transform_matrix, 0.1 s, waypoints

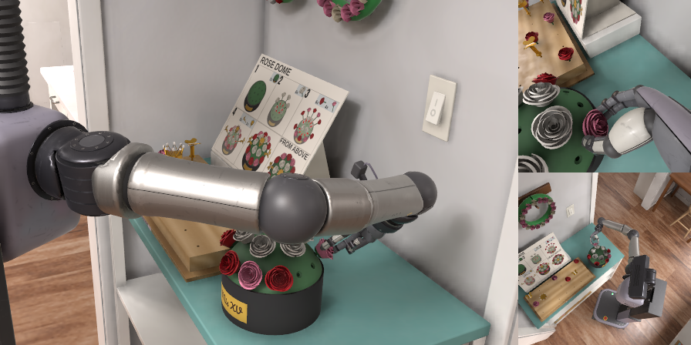R 412 -364 962, -50 64 -59, 84 20 -50, 35, tips 13 14 104, 20 62 105, 5 63 106, -8 36 47. Base. Camera -460 -766 1503, 78 50 -39, 55 -84 3
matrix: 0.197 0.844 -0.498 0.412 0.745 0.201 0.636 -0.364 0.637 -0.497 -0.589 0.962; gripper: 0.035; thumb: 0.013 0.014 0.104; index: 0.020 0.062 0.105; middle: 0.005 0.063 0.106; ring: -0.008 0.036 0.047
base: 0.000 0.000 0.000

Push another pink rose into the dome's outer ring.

matrix: 0.193 0.847 -0.495 0.408 0.747 0.200 0.634 -0.360 0.637 -0.492 -0.594 0.958; gripper: 0.022; thumb: 0.014 0.026 0.103; index: 0.019 0.056 0.104; middle: 0.005 0.056 0.104; ring: -0.008 0.035 0.048
base: 0.000 -0.001 0.000
